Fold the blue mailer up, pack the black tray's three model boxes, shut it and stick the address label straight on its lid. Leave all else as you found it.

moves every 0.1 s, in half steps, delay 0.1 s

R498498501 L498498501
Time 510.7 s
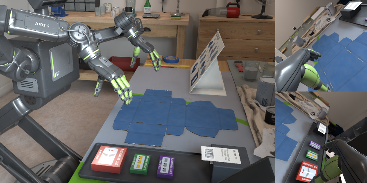C522 R479590469501600500594499465096t515488623i521606624m504606625r487607622l472604602e384525455 L507594562500600499406500534096t515512623i521394624m504394625r487393622l472396602e495566645

R498492501 L498492501
R498478501e500482500 L498480501e500482500
R499462503e500464500 L498464501e500464500
R501450502e500454500 L500450500e500454500
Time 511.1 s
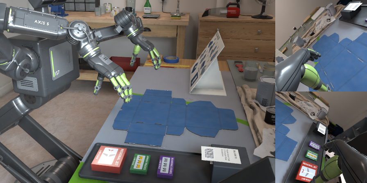C522 R479587469501600500594499465096t515488623i521606624m504606625r487607622l472604602e384524455 L507591562500600499406500534096t515512623i521394624m504394625r487393622l472396602e495564644

R498446501e498456501 L499446503e500454500
R498452501e498456501 L499452503e500456500
R498456501e500458500 L498456501e500458500
R498462501e502458499 L498462501e500460500
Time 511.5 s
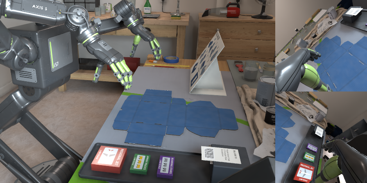C522 R479576469501600500594499465096t515488623i521606624m504606625r487607622l472604602e384514455 L507581562500600499406500534096t515512623i521394624m504394625r487393622l472396602e495554644

R498474501e504466498 L498474501e501470502
hold
hold
hold
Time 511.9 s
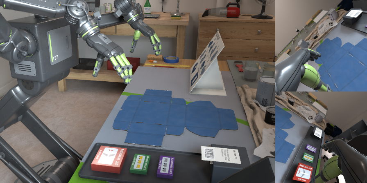C522 R479572469501600500594499465096t515488623i521606624m504606625r487607622l472604602e384507454 L507577562500600500406500534096t515512623i521394624m504394625r487393622l472396602e495548644

hold
hold
B498501504
B493504518
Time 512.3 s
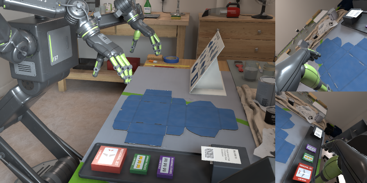C522 R479572469501600500594499465096t515488623i521606624m504606625r487607622l472604602e384507454 L507577562500600499406500534096t515512623i521394624m504394625r487393622l472396602e495548644

B487509536
B482512549
B480513551
B482511544
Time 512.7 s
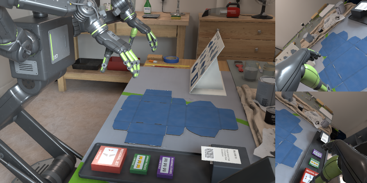C522 R485572485501600500597499476096t515488623i521606624m504606625r487607622l472604602e391507459 L503577581500600499403500523096t515512623i521394624m504394625r487393622l472396602e483548658

B489507527
hold
hold
hold
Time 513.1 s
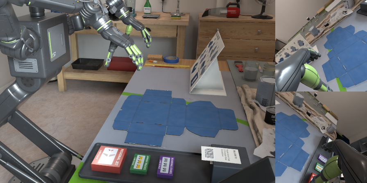C522 R487572496501600500598499483096t515488623i521606624m504606625r487607622l472604602e397507464 L498576592500600499401500517096t515512623i521394624m504394625r487393622l472396602e471548671

hold
hold
hold
hold
